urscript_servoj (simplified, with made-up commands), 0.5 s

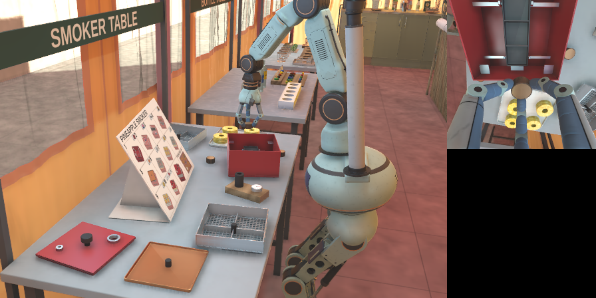R joints 24 8 126 5 38 -12, 328 -147 165, 1 0 -100, 96 -27 1, 32, tips 0 -24 146, 21 12 146, -21 12 146. Torso joints 270. Base. Camera 32 1711 785, 20 -91 -37, -98 -22 2
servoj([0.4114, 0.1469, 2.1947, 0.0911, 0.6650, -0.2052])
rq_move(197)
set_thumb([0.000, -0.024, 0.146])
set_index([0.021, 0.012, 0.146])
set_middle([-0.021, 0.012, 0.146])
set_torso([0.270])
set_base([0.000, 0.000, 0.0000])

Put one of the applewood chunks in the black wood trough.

servoj([0.4128, 0.1472, 2.1942, 0.0920, 0.6653, -0.2073])
rq_move(224)
set_thumb([0.000, -0.016, 0.143])
set_index([0.010, 0.005, 0.141])
set_middle([-0.010, 0.007, 0.142])
set_base([-0.010, 0.071, -0.0019])
